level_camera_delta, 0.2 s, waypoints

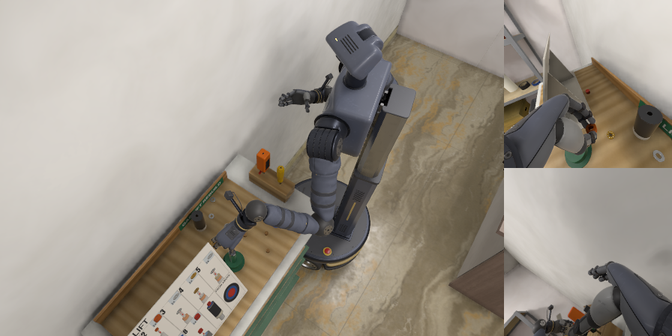R 150 1277 1059, -34 -28 -90, -91 -15 39, 96, tips 15 -12 123, 21 106 124, 4 106 125, -13 107 122, -28 104 102. L -149 1348 501, -29 93 23, 64 1 77, 11, tips 15 -33 124, 24 -58 125, 5 -58 125, -10 -43 56, -22 -42 51. Camera 1500, -2 86 51, 100 2 0

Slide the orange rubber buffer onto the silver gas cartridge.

R500500500500500500500 L536469478500508499490t502479493i498510496m500511495r500500500l500500500
